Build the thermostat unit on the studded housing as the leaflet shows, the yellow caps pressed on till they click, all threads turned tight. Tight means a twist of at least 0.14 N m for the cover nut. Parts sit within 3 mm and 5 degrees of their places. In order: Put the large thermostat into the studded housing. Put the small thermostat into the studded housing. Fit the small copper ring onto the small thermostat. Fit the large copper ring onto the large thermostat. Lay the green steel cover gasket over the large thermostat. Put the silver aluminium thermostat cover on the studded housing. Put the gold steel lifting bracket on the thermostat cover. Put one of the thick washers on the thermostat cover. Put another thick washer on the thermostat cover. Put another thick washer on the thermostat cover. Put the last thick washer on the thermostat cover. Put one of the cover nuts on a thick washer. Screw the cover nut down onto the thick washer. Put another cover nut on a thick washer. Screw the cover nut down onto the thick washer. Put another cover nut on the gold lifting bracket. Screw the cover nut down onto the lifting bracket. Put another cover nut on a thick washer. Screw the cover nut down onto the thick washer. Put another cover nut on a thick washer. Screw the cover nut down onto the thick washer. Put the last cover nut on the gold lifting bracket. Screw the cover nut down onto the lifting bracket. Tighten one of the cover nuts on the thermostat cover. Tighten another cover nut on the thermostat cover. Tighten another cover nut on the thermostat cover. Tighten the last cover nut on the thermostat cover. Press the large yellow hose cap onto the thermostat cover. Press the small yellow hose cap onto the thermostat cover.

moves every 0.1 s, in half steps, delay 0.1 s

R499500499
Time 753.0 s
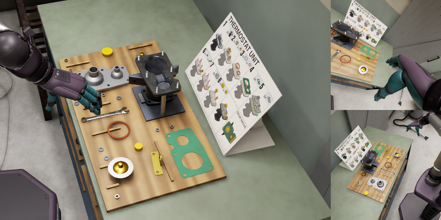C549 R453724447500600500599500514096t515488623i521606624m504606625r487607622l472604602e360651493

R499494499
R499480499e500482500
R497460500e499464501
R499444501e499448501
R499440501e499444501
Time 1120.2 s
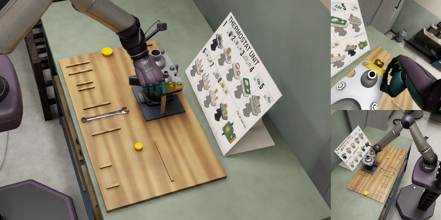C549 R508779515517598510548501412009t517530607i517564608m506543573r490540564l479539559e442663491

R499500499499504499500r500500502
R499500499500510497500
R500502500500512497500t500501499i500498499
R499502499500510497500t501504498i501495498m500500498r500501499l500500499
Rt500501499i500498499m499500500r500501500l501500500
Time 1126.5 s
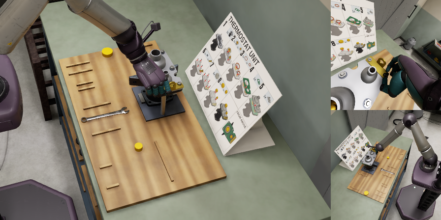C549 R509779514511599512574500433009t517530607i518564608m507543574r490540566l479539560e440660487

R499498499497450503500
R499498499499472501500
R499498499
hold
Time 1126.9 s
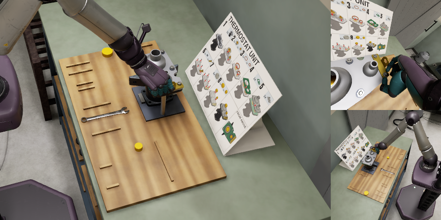C549 R508779514507599513587500451009t517530607i518564608m507543574r490540566l479539560e438658484

hold
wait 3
R499500499501502499500t501502499i500499499
R500500500501504499500t501505498i501496498m500500498r500500498l500501498
Rt501502499i500498499m500501500r500500499l500500499
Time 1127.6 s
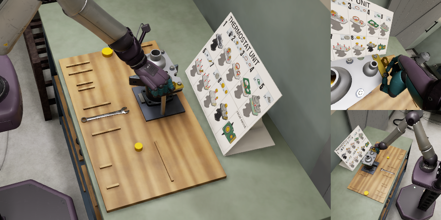C549 R508780514508599513587500451007t518531606i518563607m507543574r490540566l479539559e438658484

R500500500500504500500t500505498i500495498m500500498r500500498l500500498
Rt500502501i500497502m500500501r500500501l500500501
R499500499500502500500
R499500499500502500500t500498501i500501501
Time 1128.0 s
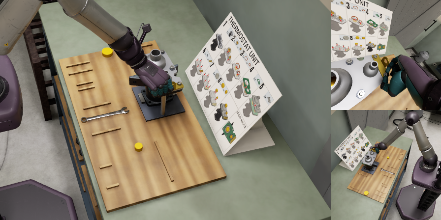C549 R509780515508599513586500449002t518534606i518559608m507543573r490540566l478539559e439659484

R499500499t501506497i501494496m500500499r500500499l500500499
R499500499500502500500t500503498i500497497m500500497r500500497l501500498
Rt500503499i500497499
R497498497501502499500
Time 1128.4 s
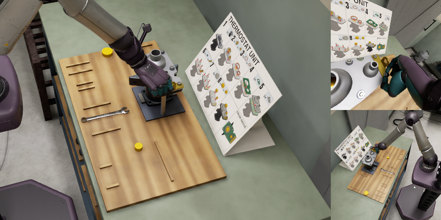C549 R509780515508599513586500448002t518534605i518559607m507543571r490540564l479539558e439659485

Rt501504499i501496499m500500499r500501499l500500499
R497500497500502500500t501505498i501495498r500501499
R499500499500504500500t500506498i501494498m500500499r500501498l500500499
R499500499500516500500t500507497i501493497m500500499
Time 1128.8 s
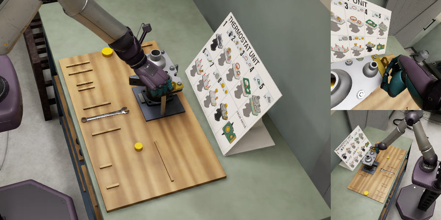C549 R509780514508599513585500447002t518534606i519559607m507543570r490541562l479539557e439659485

R499500499501528499500l500501499
R496500499503536497500t501508496i501492496m500500499
R496500499503540497500t502509496r500500499
R496500499503540497500t502510496i502491495m500500499l500500499
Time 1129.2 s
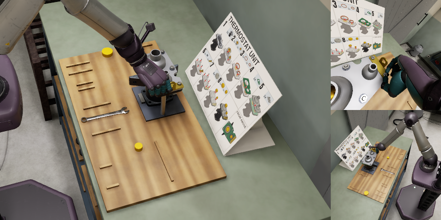C549 R508779514512598513575499434002t517534606i518559608m507543569r490541561l478540556e440660487

R497502500503538497500
R499502499501528499500t502511495i502490495m500501499r500500499
Rt503512494i502489494m500501499
hold
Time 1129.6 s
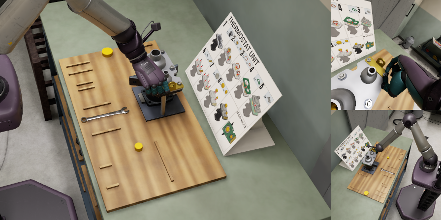C549 R508779514515598511562499422002t516534606i519559608m507544568r490541560l478540555e441661490

Rt504513493i502488493m500500499r500501499l501500499
hold
Rt503514493i501487492m500500499
hold
Rt504515492i502486492m500500499r500500499l500501499
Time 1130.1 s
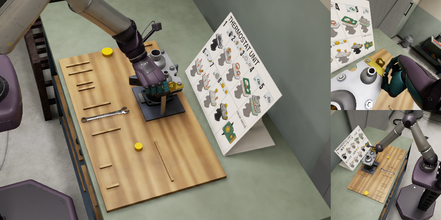C549 R508779514515598511561499421002t516534606i519559608m507544567r490542559l479540554e441661490

hold
Rt504517491i503485491m500500499
R499498499
hold
Rt504518490i503483490m500500499r499501499l500500499
Rt504519489i503483489m500500498
R499498499
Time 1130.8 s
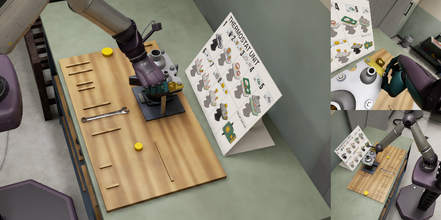C549 R508779514515598511561499421002t516534607i518559608m507544565r490543558l478541552e441661490

Rt505520488i504482488r500500499
hold
Rt504521486i504481487m500501499r500500499l500501499
Rt503516491i503486491
R499500499500498500500t501505498i501496498m500499500l501500500
R501502499500494500500t500499500i500501500m500499501r500500501l500499501
R501502499501492501500t500496501i499503500
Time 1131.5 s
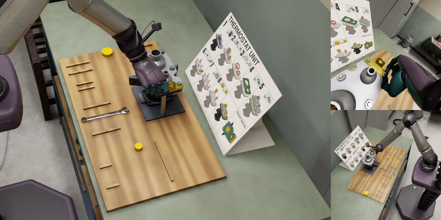C549 R508779514515598511562499421002t517534607i518559608m507544563r490543557l478542552e441661490

R501500499501488501500t500495501i499505500
R500500497499482501500
R499498499499474501500t500498499m500500503r500500502l501500502
R499498499499468501500i500501500m500500506l501499504
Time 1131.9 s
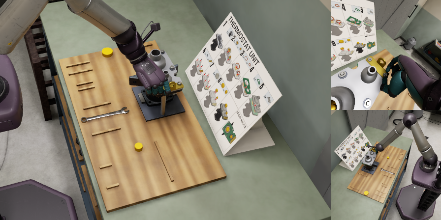C549 R508780514513598512569500428009t517530607i518564608m507544565r490542558l478541553e440660488

R500498497499470501500m500499507r500497504l500500503
R500498497499478501500t501500500m499500506r500498504l500500503
Rm499500504r500500503l500500502
R499498499m500500503r500501503
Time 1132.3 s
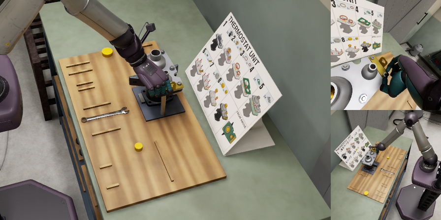C549 R509779514510599513579500438009t517530606i518564608m506543572r490540563l478540557e439659486

Rr500500502l500500501
Rm500500501r500500502l501500501
Rr500499501
Rr500499501
R499498499500490500500l500499501
R500498500500474500500
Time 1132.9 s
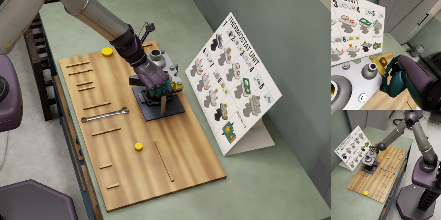C549 R508779514510599513580500439009t518530606i518564608m506543574r490540566l479540558e439659486

R500498500500468500500
hold
Rl501500501
hold
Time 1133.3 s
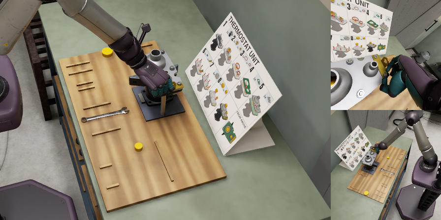C549 R509779515508599514587500451009t518530606i518564608m506543574r490540566l478539559e438658484

hold
R497500497500502500500t500501500i500499500
Rt500503499i500497499m500500499r500501499l500500499
R497502497500504500500t500501500i500499500m500501500r500501500l500499500
Rt500504498i501496498l500500499
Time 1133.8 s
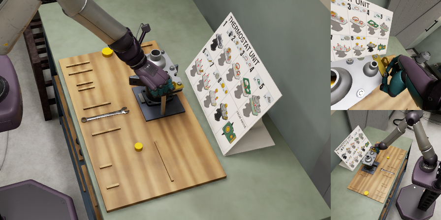C549 R508780514508599514587500450007t518531606i518563608m506543573r490540565l479539559e438658484

Rt500503500i501496500m500500501r500500501l500500501
R499498499500502500500i501495500
Rt500502501i500496501
R499498499500502500500t500500501i499500500
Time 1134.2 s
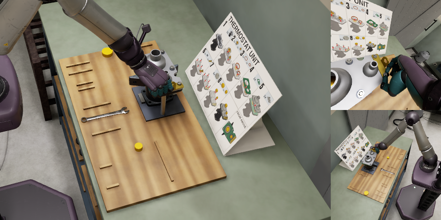C549 R508780514508599514586500449002t518534606i519559608m506543574r490540566l479539560e438658484

Rt501507496i501492495m500500498r500500498l500500498
R499500499500502500500t502514491i503485490m500500497r500500497l501500497
Rt502516490i504483489m500500497
R499500499501502499500t501515492i503484491m500500497r500500497l501501497
Rt501512493i502487493m500500497r500500497
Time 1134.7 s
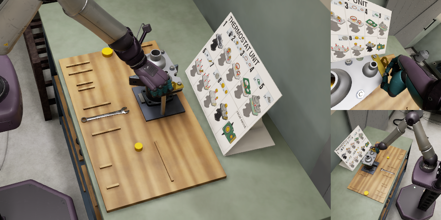C549 R508780514508599514586500448002t518535606i518559608m506543571r490540564l479539557e438658485

R499500499500504500500t501514492i503485492m500500497l501500498
R497500500500514500500t502516490i504484490m500500497r500500497l500500498
R497500500501524499500t502519489i504482488m500500497l500500498
R497500500503532497500t503520487i505480486m500500497r500501497l500500498
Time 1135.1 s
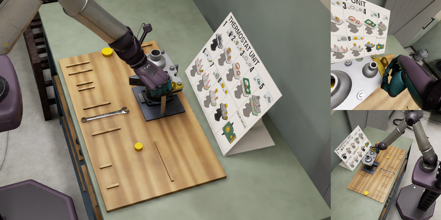C549 R509779514510599514582500443002t517535606i518559608m506543567r490540560l479540554e439659486

R496500499503536497500m500500497r500501497l500501498
R496500499501538499500l500501498
R496500499503536500500m500501498r500501498
R497502500503526500500
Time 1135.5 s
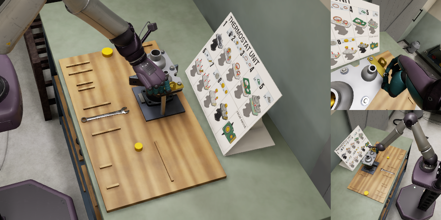C549 R508779514514598512569500428002t516535606i518559608m506544564r490541557l478541552e440660488

hold
Rm500501499r499501499l500501499
hold
hold
